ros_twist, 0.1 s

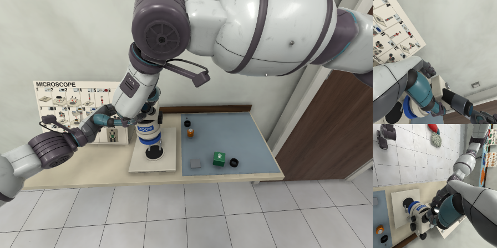R 601 92 1084, 69 -1 -72, -44 78 -44, 22, tips 21 36 153, 34 80 155, 9 78 154. L 690 166 995, 17 -99 0, -98 -17 13, 100, tips 21 2 153, 34 -118 155, 9 -118 154. Base. Head -3 43. Camera 232 -4 1354, 73 -4 -68, -5 -100 0

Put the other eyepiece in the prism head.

right_twist: {linear: {x: 0.000, y: 0.000, z: 0.000}, angular: {x: 0.00, y: 0.00, z: 0.00}}
right_gripper: {position: 0.007}
right_thumb: {thumb_x: 0.000, thumb_y: 0.000, thumb_z: 0.000}
right_index: {index_x: 0.000, index_y: 0.000, index_z: 0.000}
right_middle: {middle_x: 0.000, middle_y: 0.000, middle_z: 0.000}
left_twist: {linear: {x: 0.000, y: 0.000, z: 0.000}, angular: {x: 0.00, y: 0.00, z: 0.00}}
left_gripper: {position: 0.076}
left_thumb: {thumb_x: 0.010, thumb_y: -0.080, thumb_z: 0.010}
left_index: {index_x: 0.010, index_y: 0.010, index_z: 0.000}
left_middle: {middle_x: 0.000, middle_y: 0.000, middle_z: 0.000}
cmd_vel: {linear: {x: 0.000, y: 0.000}, angular: {z: 0.00}}
head: {pan: 0.00, tilt: 0.00}
